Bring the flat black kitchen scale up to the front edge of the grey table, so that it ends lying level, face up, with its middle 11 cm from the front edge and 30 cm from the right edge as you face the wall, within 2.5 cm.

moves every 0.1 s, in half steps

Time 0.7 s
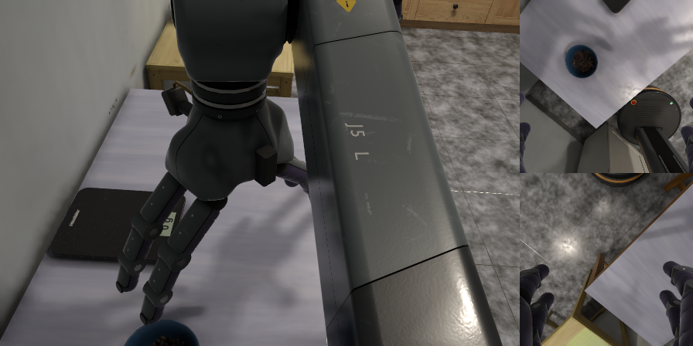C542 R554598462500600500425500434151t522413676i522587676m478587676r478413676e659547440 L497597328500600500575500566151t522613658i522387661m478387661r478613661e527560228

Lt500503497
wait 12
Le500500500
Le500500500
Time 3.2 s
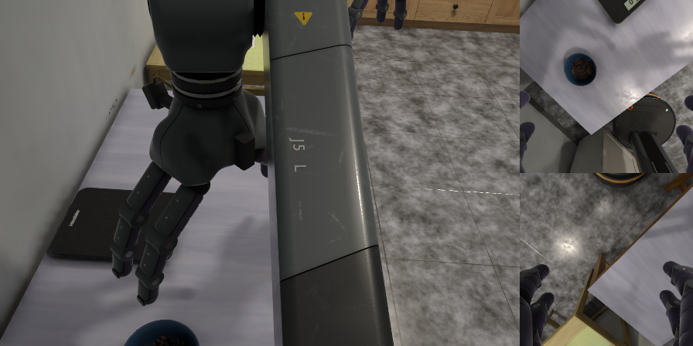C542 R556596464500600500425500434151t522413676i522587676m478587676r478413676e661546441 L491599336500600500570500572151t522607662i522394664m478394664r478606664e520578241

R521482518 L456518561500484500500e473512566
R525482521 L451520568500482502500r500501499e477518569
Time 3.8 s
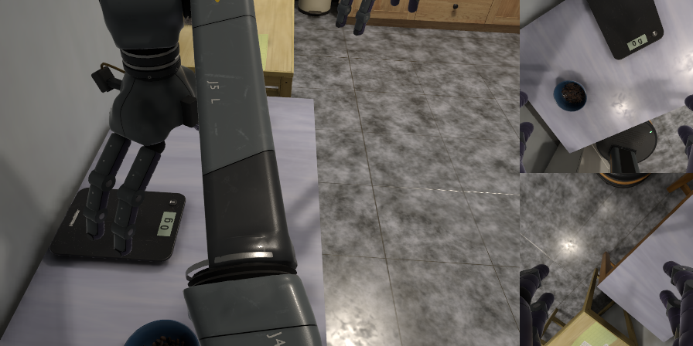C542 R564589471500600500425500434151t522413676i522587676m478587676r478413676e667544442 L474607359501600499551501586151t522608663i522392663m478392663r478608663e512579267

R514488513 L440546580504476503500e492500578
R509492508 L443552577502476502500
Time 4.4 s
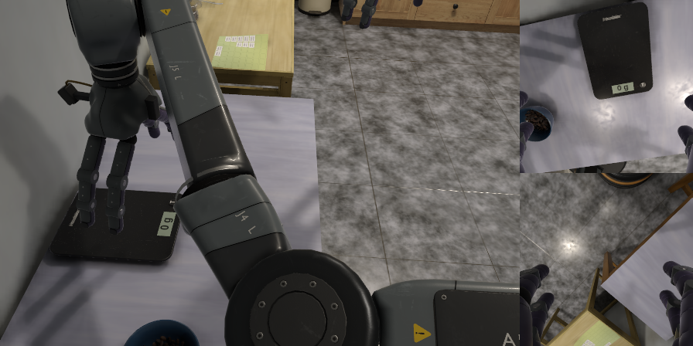C542 R566588473500600500425500434151t522413676i522587676m478587676r478413676e668544442 L456626384501600499525501597151t522608663i522392663m478392663r478608663e513581295

L465594546502476502500
L471598537502476502500
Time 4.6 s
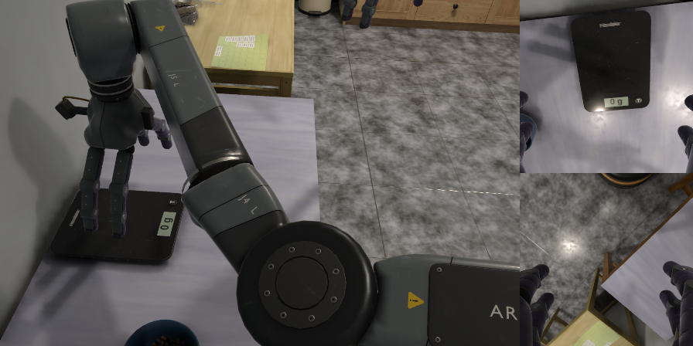C542 R566588473500600500425500434151t522413676i522587676m478587676r478413676e668544442 L452636389501600499516501599151t522608663i522392663m478392663r478608663e515583304

L481594527504482503500
L489584514504488503500
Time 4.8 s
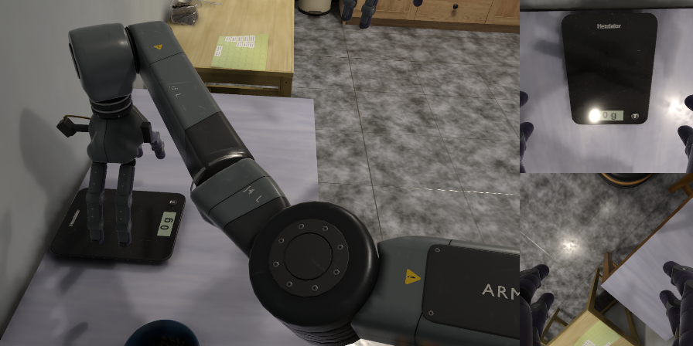C542 R566588473500600500425500434151t522413676i522587676m478587676r478413676e668544442 L449646392501600499509501600151t522608663i522392663m478392663r478608663e518585309

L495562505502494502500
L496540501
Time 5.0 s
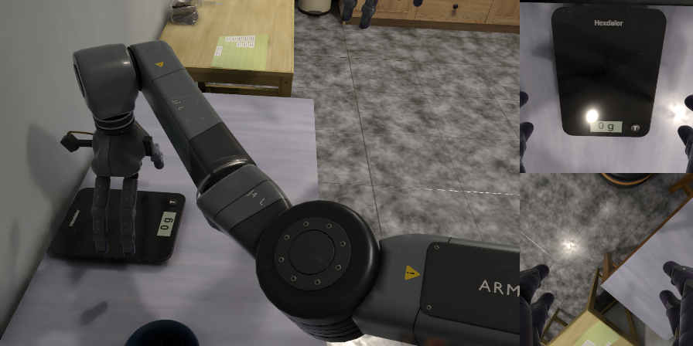C542 R566588473500600500425500434151t522413676i522587676m478587676r478413676e668544442 L449652393501600499506501600151t522608663i522392663m478392663r478608663e519587311

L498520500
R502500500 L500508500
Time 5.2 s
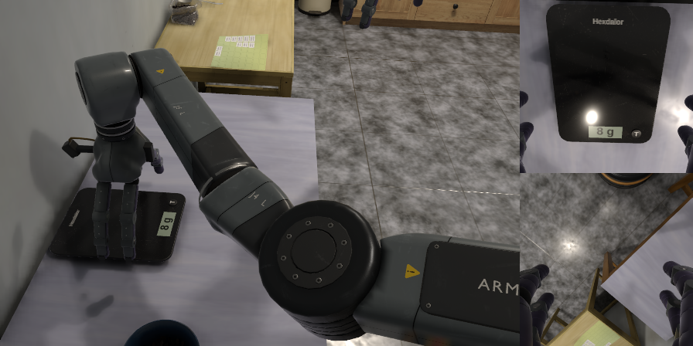C542 R566588473500600500425500434151t522413676i522587676m478587676r478413676e668544442 L448655393500600499506501600151t522608663i522392663m478392663r478608663e520588312

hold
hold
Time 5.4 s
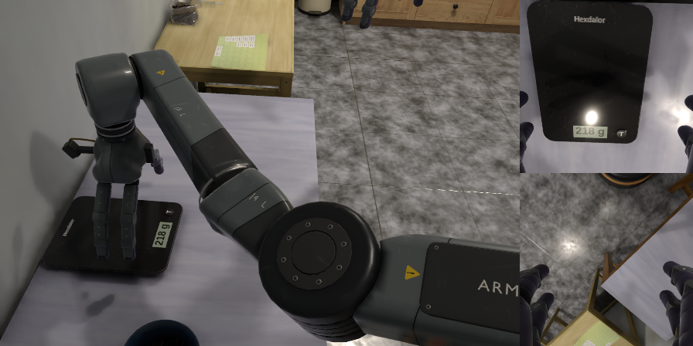C542 R566588473500600500425500434151t522413676i522587676m478587676r478413676e668544442 L448655394500600500506500600151t522608663i522392663m478392663r478608663e520588312

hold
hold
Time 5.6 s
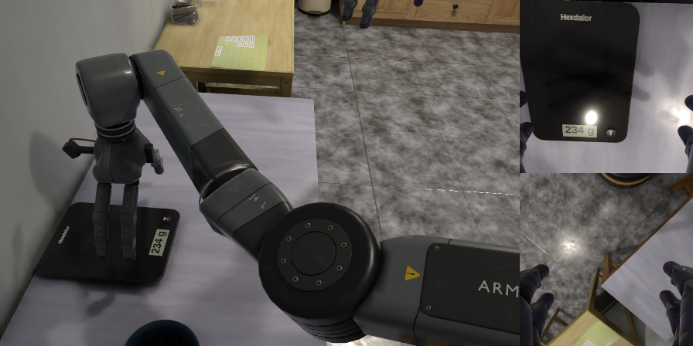C542 R567588473500600500425500434151t522413676i522587676m478587676r478413676e668544442 L448655393500600500506500600151t522608663i522392663m478392663r478608663e519588312

hold
L496500487
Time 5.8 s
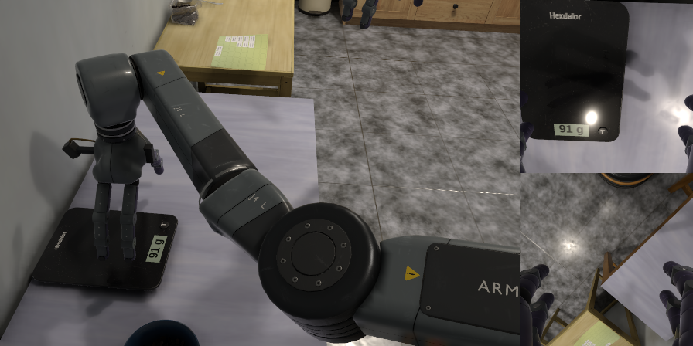C542 R567588473500600500425500434151t522413676i522587676m478587676r478413676e668544442 L448655393500600500506500600151t522608663i522392663m478392663r478608663e519588312

L489500472
L481504452500502500500
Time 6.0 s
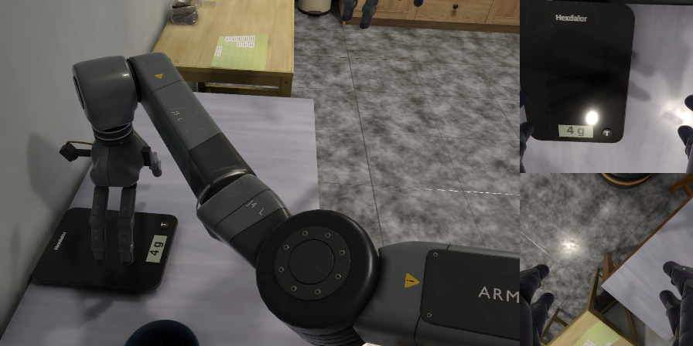C542 R567588473500600500425500434151t522413676i522587676m478587676r478413676e668544442 L447655391500600500506500600151t522608663i522392663m478392663r478608663e519589309

L477510439
L480524445500502500500
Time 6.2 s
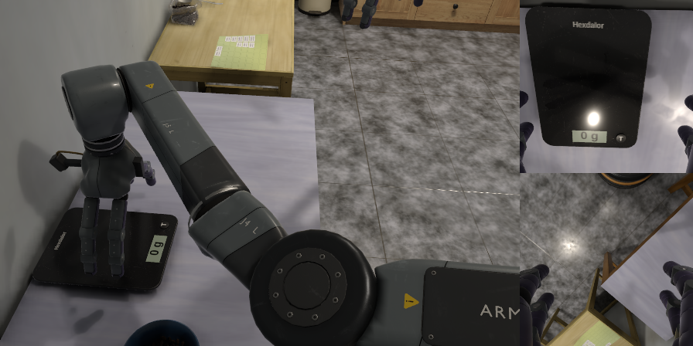C542 R567588473500600500425500434151t522413676i522587676m478587676r478413676e668544442 L445656384500600500507500600151t522608663i522392663m478392663r478608663e517590303

L486534465t500494504i500503501m500503501r500496503
L495536485500502498500i500503502m500503502r500495504
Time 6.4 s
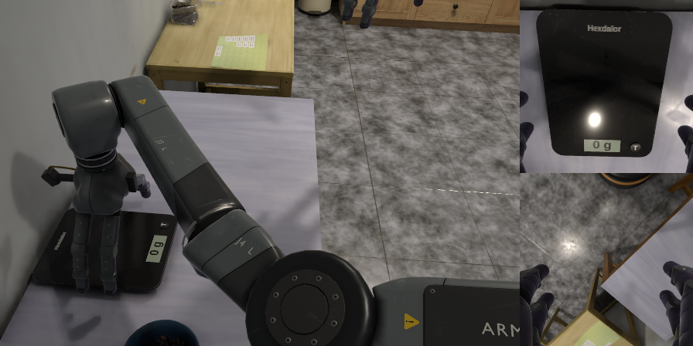C542 R566588473500600500425500434151t522413676i522587676m478587676r478413676e668544442 L443660380500600500508500600151t522607664i522393663m478393663r478607663e517592300

L499528496i500505503m500505503r500495504
L500516500t500498501i500504502m500504502r500496501
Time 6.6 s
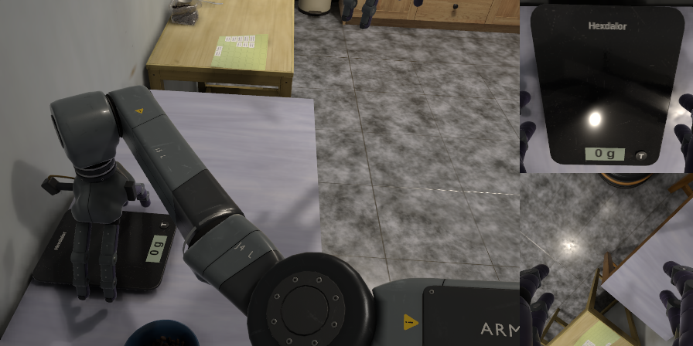C542 R567588473500600500425500434151t522413676i522587676m478587676r478413676e668544442 L443663379501600500508500600151t522602667i522395665m478395665r478604666e517593301

Lt500493503i500511505m500511505r500490504
Lt500500499i500502501m500502501r500497502
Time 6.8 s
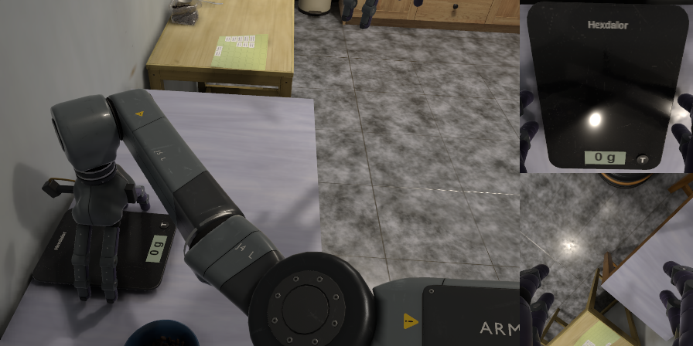C542 R567588473500600500425500434151t522413676i522587676m478587676r478413676e668544442 L443664379500600500508500600151t522600667i522399667m478399667r478600667e518593301

Lt500497502i500507504m500507504r500491505
Lt500498503i500501502m500501502r500499502
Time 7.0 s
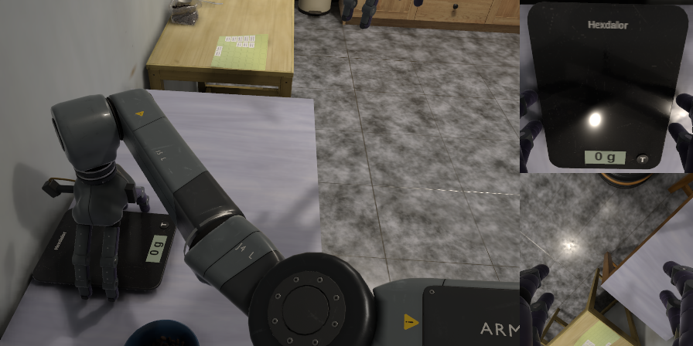C542 R567588473500600500425500434151t522413676i522587676m478587676r478413676e668544442 L443664379500600500508500600151t522600667i522402668m478402668r478597669e518593301

Lt500492507i500507506m500507506r500492506
Lt500490506i500507505m500507505r500493505
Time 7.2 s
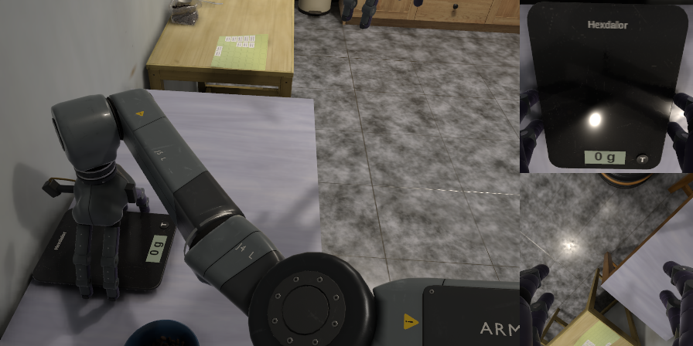C542 R566588473500600500425500434151t522413676i522587676m478587676r478413676e668544442 L443664379500600500508500600151t522596671i522404670m478404670r478595671e518593301

Lt500489505i500510506m500510506r500490505
Lt500497500i500508503m500508503r500491503
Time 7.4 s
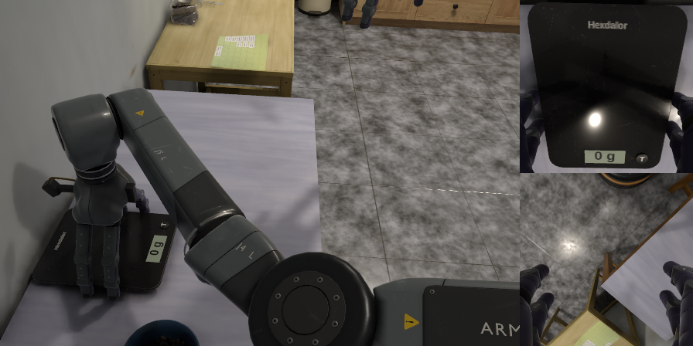C542 R567588473500600500425500434151t522413676i522587676m478587676r478413676e668544442 L443664379500600500508500600151t522592674i522405672m478405672r478593673e518593301

Lt500486504i500527508m500527508r500473508
Lt500473507i500546509m500545509r500455509
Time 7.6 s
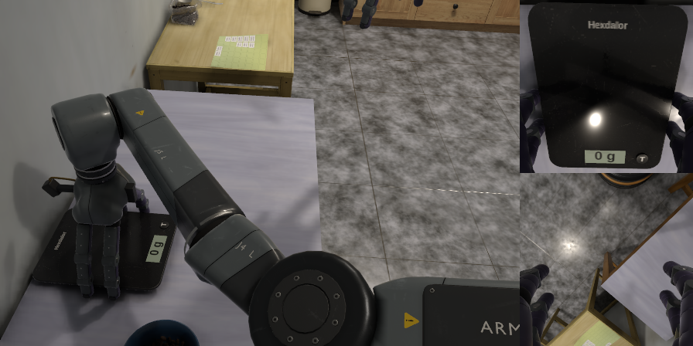C542 R567588473500600500425500434151t522413676i522587676m478587676r478413676e668544442 L443664379500600500508500600151t522592673i522407673m478407673r478593673e518593301

Lt500469507i500550508m500549508r500448508
L502496500t500469507i500548508
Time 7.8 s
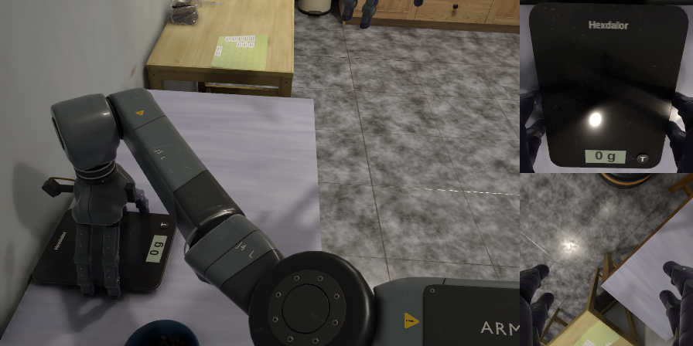C542 R567588473500600500425500434151t522413676i522587676m478587676r478413676e668544442 L443664379500600500508500600151t522592673i522408673m478408673r478592673e518593301

L502488500
L500478500t500469507
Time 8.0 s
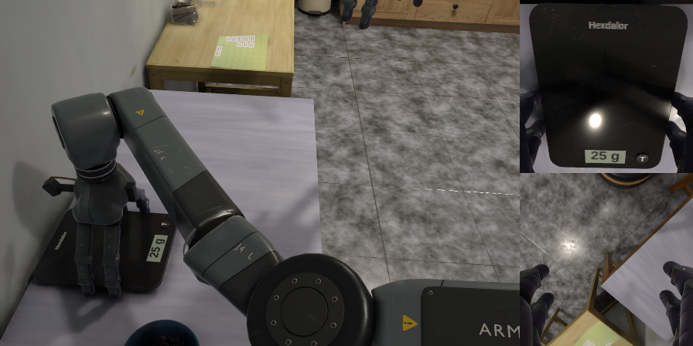C542 R566588473500600500425500434151t522413676i522587676m478587676r478413676e668544442 L443663379501600500508500600151t522591673i522408673m478408673r478592673e517593301

L498470500
L500470500
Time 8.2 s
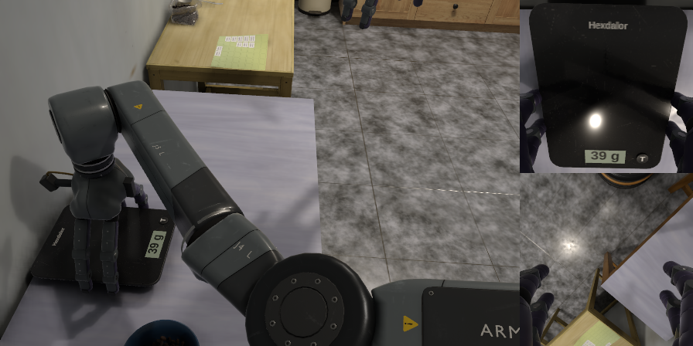C542 R566588473500600500425500434151t522413676i522587676m478587676r478413676e668544442 L443660379501600500508500600151t522591673i522408673m478408673r478592673e517592300

L500476500e496486491
L500484500
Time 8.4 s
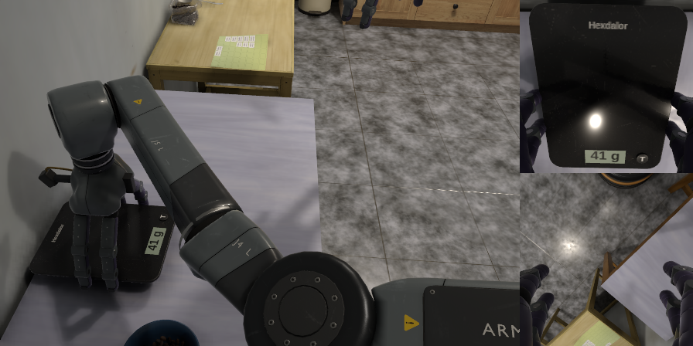C542 R566588473500600500425500434151t522413676i522587676m478587676r478413676e668544442 L443658379500600500508500600151t522591673i522408673m478408673r478592673e516591300

hold
hold
hold
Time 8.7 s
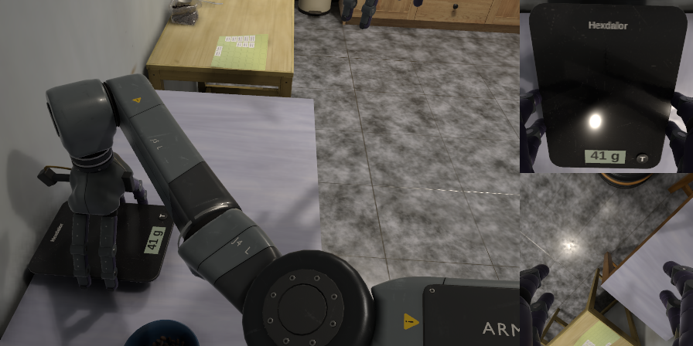C542 R566588473500600500425500434151t522413676i522587676m478587676r478413676e668544442 L443658379501600500508500600151t522591673i522408673m478408673r478592673e516590300

hold
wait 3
L509494506
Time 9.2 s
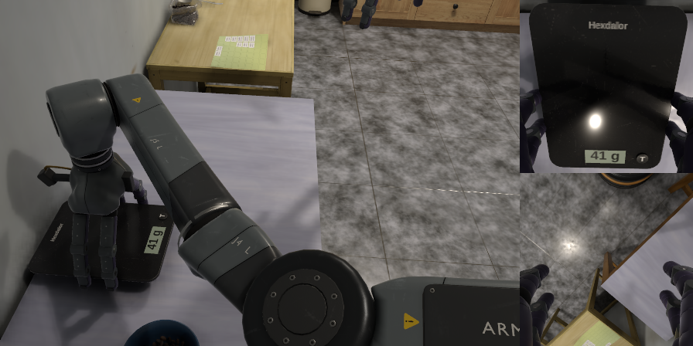C542 R566588473500600500425500434151t522413676i522587676m478587676r478413676e668544442 L443658379501600500508500600151t522591673i522408673m478408673r478592673e516590300

L518494514
L532496524500500502500
